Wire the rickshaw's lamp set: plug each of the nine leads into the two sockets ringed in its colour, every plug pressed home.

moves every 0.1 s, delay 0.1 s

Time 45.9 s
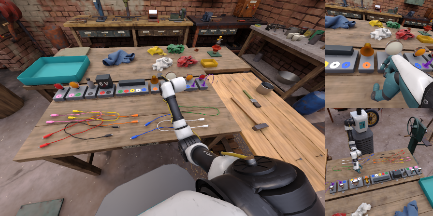C551 R499630393450586514525499597028t516517607i516576607m507543574r490540566l479539559e531622289

R486508496
R495502498
hold
hold
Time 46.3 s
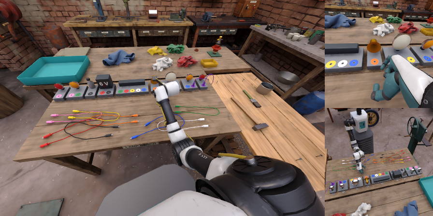C551 R494634392449585514527501596028t516517607i516576607m507543574r490540566l479539559e528622288

hold
hold
R500498499
R501498500
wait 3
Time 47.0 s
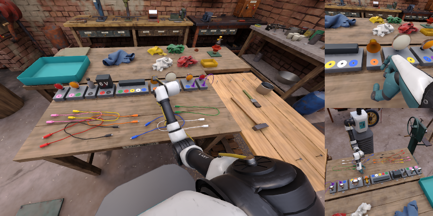C551 R494634392449585514527500596028t516517607i516576607m507543574r490540566l479539559e528622288

B500502501
B501509504
B502520508
B503532513
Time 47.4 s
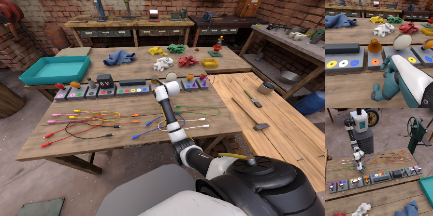C551 R494634392449585514527501596028t516517607i516576607m507543574r490540566l479539559e528622288

B503542517
B503550520
B504557523
B504564526
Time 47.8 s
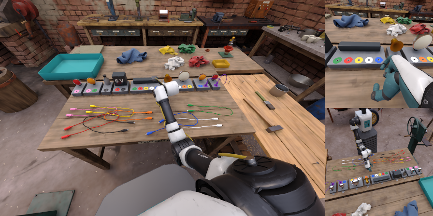C551 R493634392449585514527500596028t516517607i516576607m507543574r490540566l479539559e527622288

B505567528
B505570529
B505570529
B504569528
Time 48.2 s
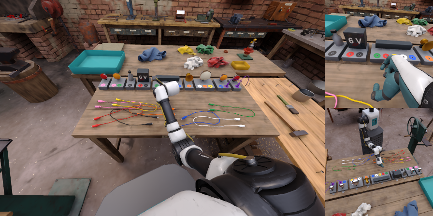C551 R494634392449585514527500596028t516517607i516576607m507543574r490540566l479539559e528622288

B504566527
B504561526
B503556523
B503547520
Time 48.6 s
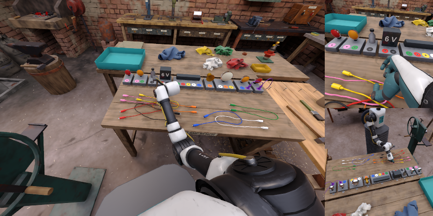C551 R495634392449585514527500596028t516517607i516576607m507543574r490540566l479539559e530622288

B503539516
R502498499500500501500 B503529512
R502499500 B501518507
B500508503
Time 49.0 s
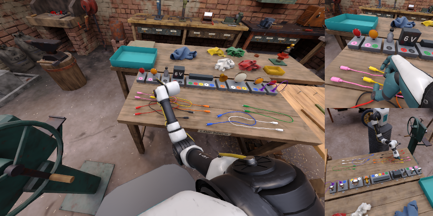C551 R495633392449585514527500596028t516517607i516576607m507543574r490540566l479539559e531622289

hold
hold
hold
hold
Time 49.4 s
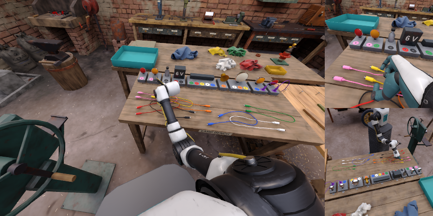C551 R494634392449585514527501596028t516517607i516576607m507543574r490540566l479539559e528622288

hold
hold
hold
hold
R494507501t500506500i500495500
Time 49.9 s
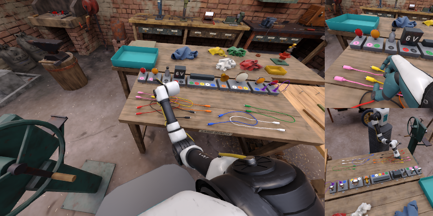C551 R494634392449585514527501596028t516517607i516576607m507543574r490540566l479539559e529622288

R488516504500500499500
R485522504500501498500i501495500
R487522504i501495500
R491520502i501495500
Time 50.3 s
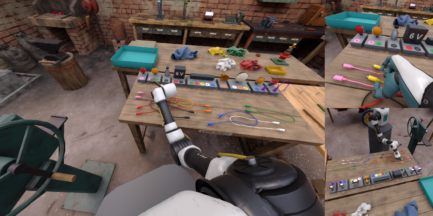C551 R490641394450586514527500596019t516523607i517571607m507543574r490540566l479539559e524622287

R494516501
R497511500t501503499
R498507499500500499500t501504499
Ri500496499
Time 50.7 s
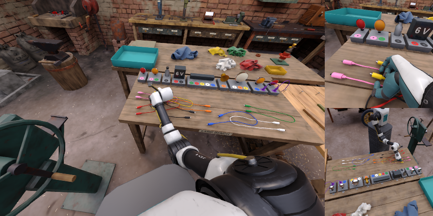C551 R488647395450586514527500596016t517524607i518566607m507543574r490540566l479539559e524622287

R499501499i499500500
Rt500505499i501495498m500500499r500500499l500500499
Rt500510497i501491496m500500497r500500497l500500497
Rt500509498
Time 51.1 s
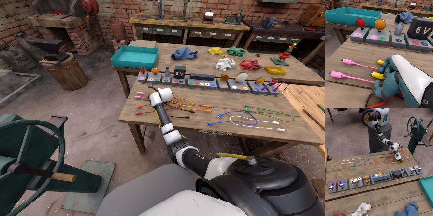C551 R488648395451586514527500596012t518527605i518564607m507543574r490540566l479539559e523622287

Rt500505499i501496499m500500497r500500497
Rt500500501i500500502m500500497r500500497l501501498
Rm500500497l501501498
Rt500501501i500499501m500500497r500500497l501501498
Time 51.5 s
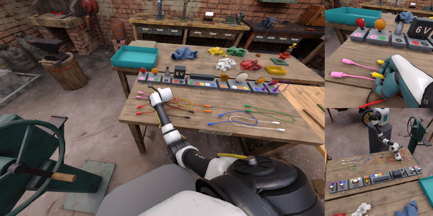C551 R488648395451586514527500596003t518533604i519559606m507543569r490540561l479540556e523622287

Ri500498500m500500497r500500497l500500498
Rt500502501m500500497r500501498l500500498
Ri500497500m500501498
Rt499502500r500501499l500501499
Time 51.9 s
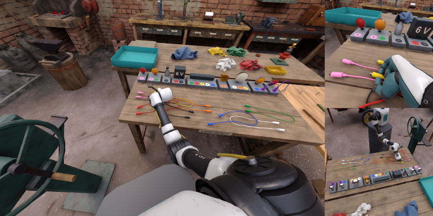C551 R488648395451586514527500596002t518534605i519558606m507543566r490540559l479540553e523622287

R501495498t500506498i501493498r499502499
R503488497t500511496i502489495
R511481491502498497500t501510496i502490495m500501499r500501499l500500499
R521478483505494494500t501509496i502491495m500501498r500501498
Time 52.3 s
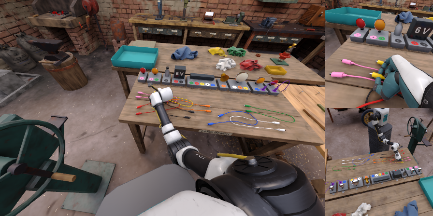C551 R488646394451586514528500596002t518534606i518558608m507544565r490542558l478541552e524622287

R533481474508490489500l500500499
R543486467511486484500t501510495l500501499
R550490463514482480500t501511495i502489494
R552492461515480478500t501512494i502488493
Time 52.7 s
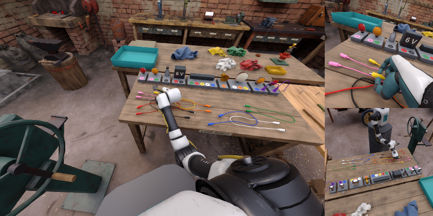C551 R504639384465592519510484598002t518534606i519558608m507545563r490543556l478542551e540629275

R549493463514482479500
R543493467511485483500t501513493i501487492
R535494473508489488500
R527496479505493492500
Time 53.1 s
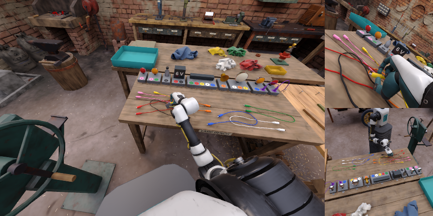C551 R525637370485594530480467592002t518534606i520558608m507545563r490543556l478542551e567628263

R516498487503496496500
R506498494
hold
hold
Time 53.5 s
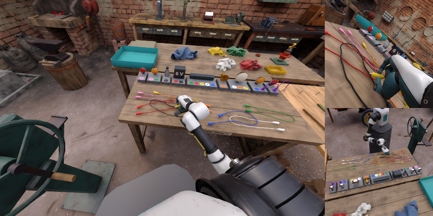C551 R530636366488593533474464590002t518534606i519558608m507545563r490543556l478542551e576625260

R499499500
hold
hold
R499500500
hold
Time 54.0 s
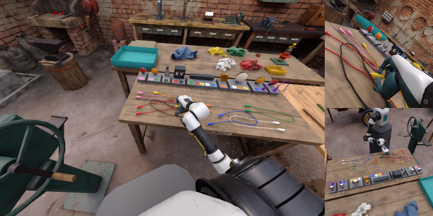C551 R531637366488594533474465590002t518534606i519558608m507545563r490543556l478542551e576625260

hold
hold
B500498499
B500492496
B500483491
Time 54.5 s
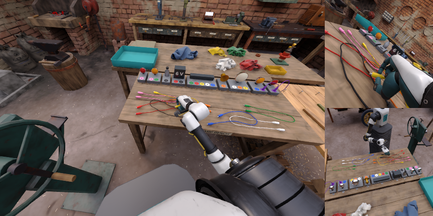C551 R531637366488594533474465590002t518534606i519558608m507545563r490543556l478542551e577625260

B501474486
B501466481
B500460478
B500454475
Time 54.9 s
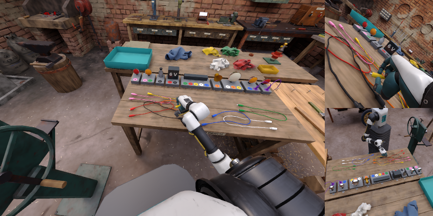C551 R531637366488594533474465590002t518534606i519558608m507545563r490543556l478542551e578625260

B500450473
B500447472
B500445471
B500445470
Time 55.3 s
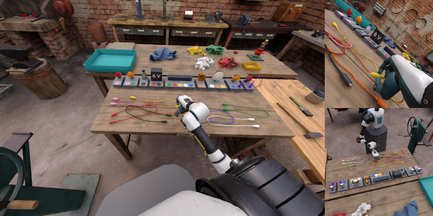C551 R531637366488594533474465590002t518534606i519558608m507545563r490543556l478542551e580625260

B500447471
B500450473
B500455476
B500461478
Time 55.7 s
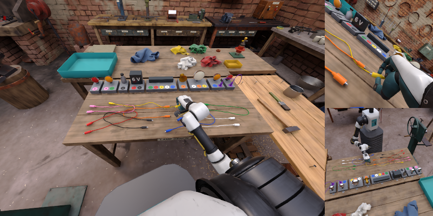C551 R530637366487594533474465590002t518534606i519558608m507545563r490543556l478542551e576625259

B500467482
B500474486
B500483491
B500491495
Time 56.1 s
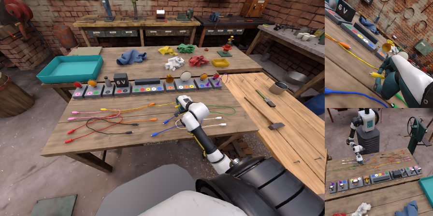C551 R530637366487594533474465590002t518534606i519558608m507545563r490543556l478542551e575626259

hold
hold
hold
hold
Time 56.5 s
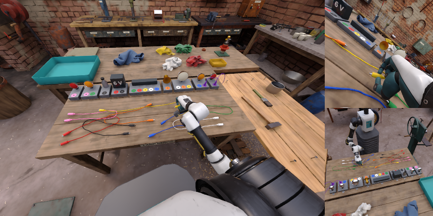C551 R530637366488593533474465590002t518534606i519558608m507545563r490543556l478542551e575626260

hold
hold
Rt503513493i502488493
hold
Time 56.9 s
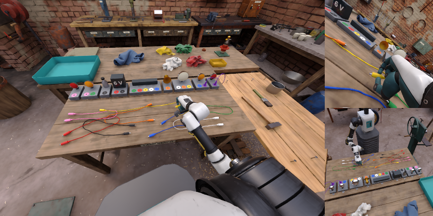C551 R531637366488594533474465590002t518534606i520558608m507545563r490543556l478542551e576625260

hold
Ri495487491
hold
hold
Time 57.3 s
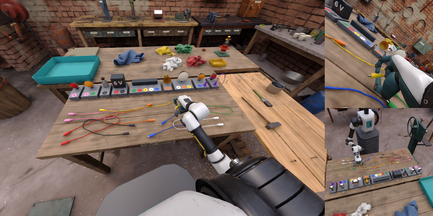C551 R530637366488594533474465590002t517534607i522557609m507545563r490543556l478542551e576625260

Ri501488492
hold
hold
hold
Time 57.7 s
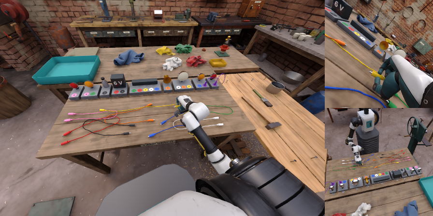C551 R530637366488594533474465590002t520534607i519557608m507545563r490543556l478542551e576625260

R503496506501498498500
R507493513503496495500
R511491522506492491500
R514492528509489487500
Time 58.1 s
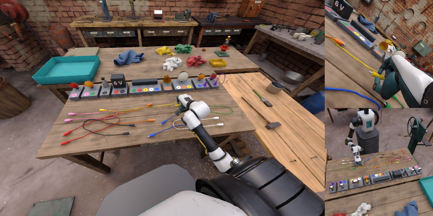C551 R533635370490593535469464588002t520534607i519557608m507545563r490543556l478542551e580623264

R517491534512485483500
R518492536514483480500
R518491536516481478500
R518492535516480477500
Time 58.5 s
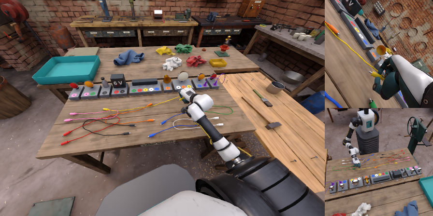C551 R539633382502588548446461574002t520534607i519557608m507545563r490543556l478542551e584618271

R518493531515481478500
R517494529514483480500
R515494527513484481500
R514493526512485482500
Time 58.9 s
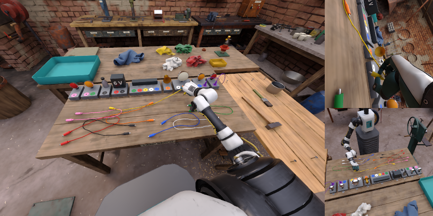C551 R547630397511573567418469548002t520534607i519557608m507545563r490543556l478542551e586613279

R514494525511486484500
R514495526511487485500
R513497526510488486500
R511499525508490488500
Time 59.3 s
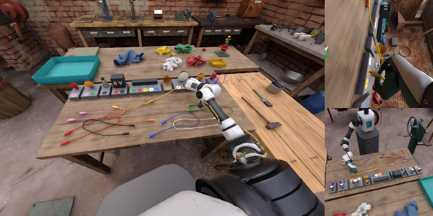C551 R553628409512559580405484526002t520534607i519557608m507545563r490543556l478542551e586608287

R508500522506492491500
R505502519505494493500t501514492i502489494
R502504515503496495500
R500504512
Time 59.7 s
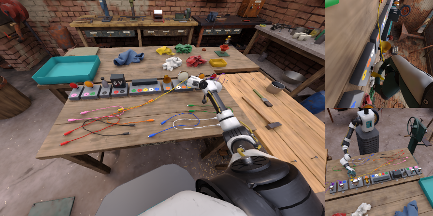C551 R557629419509549587401495513002t520534607i520557608m507545563r490543556l478542551e581605296

R499501506501499499500i500487492
hold
hold
R500498498i503488493
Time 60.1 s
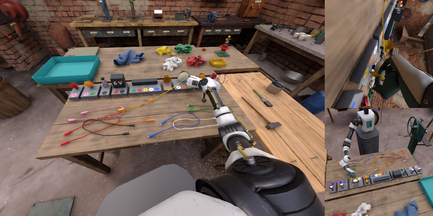C551 R557630423508548588401497511002t519535607i518557609m507545563r490543556l478542551e578605299

hold
hold
Ri496487491
hold
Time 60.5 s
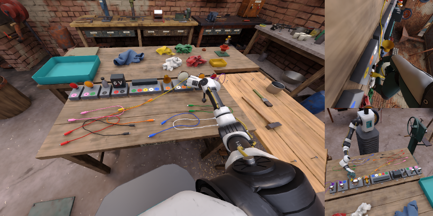C551 R557630423508548588401497511001t517535607i527557609m507545563r490543556l478542551e578605299

hold
hold
R501499498499500501500
R501501497498500502500
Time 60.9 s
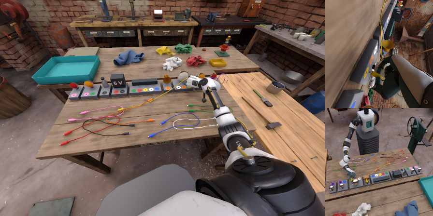C551 R557630423508548588401497511002t518535606i522558609m507545563r490543556l478542551e578604299

R501502497
R500503498
R500503498
R499503499
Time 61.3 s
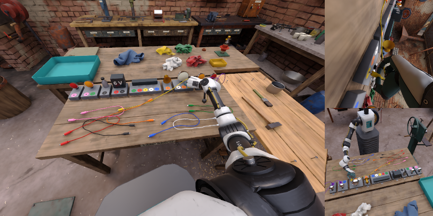C551 R557632422508549587401495511002t518535606i522558609m507545563r490543556l478542551e578604299

R499504498t504513493
R499506498499500500500
R500505498
hold
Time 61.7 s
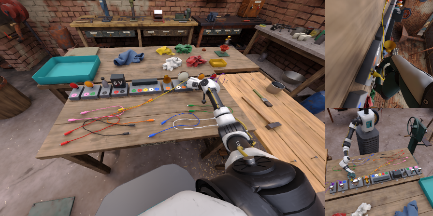C551 R557634423507550586401495511002t519535607i522558609m507545563r490543556l478542551e577605300

hold
hold
hold
hold
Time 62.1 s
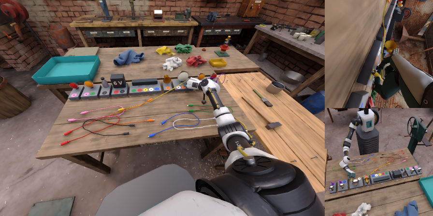C551 R558635422507550586401496511002t520534607i522558609m507545563r490543556l478542551e577605300

hold
hold
hold
hold
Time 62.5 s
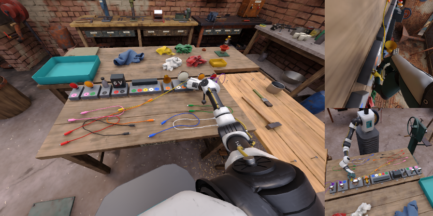C551 R558635422507550586401496511002t520534607i522557609m507545563r490543556l478542551e577605300

hold
hold
R499492499
R499487499
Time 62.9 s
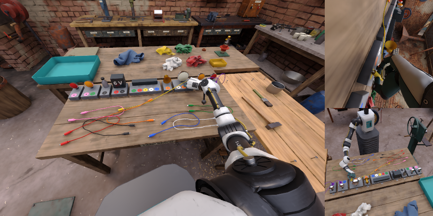C551 R557634422507550586401496511002t520534607i522557609m507545563r490543556l478542551e577605300

R499484499
R499485498
R499487494
R498490491
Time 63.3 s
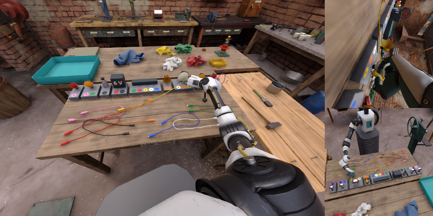C551 R557629422508550586401496511002t520534607i522557609m507545563r490543556l478542551e578604299

R498493493
R499496497
hold
hold
Rt503514492
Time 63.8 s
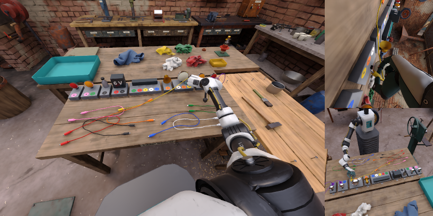C551 R557628420508550586401496511002t520534607i522557609m507545563r490543556l478542551e581604298

hold
R499497498
R499496497
hold
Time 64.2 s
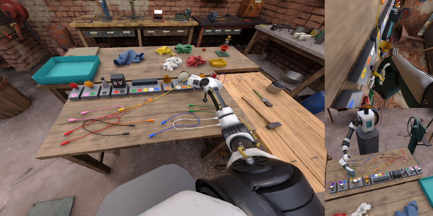C551 R557628420508550586401496511002t521534607i522557609m507545563r490543556l478542551e581604297

hold
hold
R499497491t502513493
R499497482498500501500t502512493i499488492
R497499472493501503500t502512494
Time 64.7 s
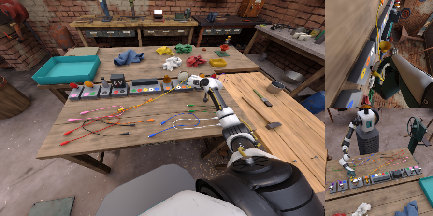C551 R557627418508550586401496511002t521534607i522557609m507545563r490543556l478542551e584604294

R493502466488501504500t502511494i499489493
R487506461482503506500
R481509459477506507500
R474510460473511508500t501511494
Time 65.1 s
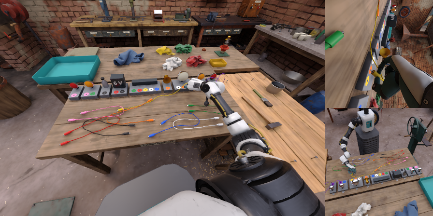C551 R554629406506563577401492514002t521534607i522557609m507545563r490543556l478542551e590604289

R469511463472516508500
R465511466474521508500
R463511469476524507500
R461511471479526507500
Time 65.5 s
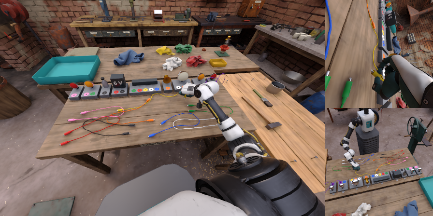C551 R541636388511590543410491542002t521534607i522557609m507545563r490543556l478542551e579614285

R461511474482526506500
R465512477487523505500
R470513480491518503500
R479512484495511502500
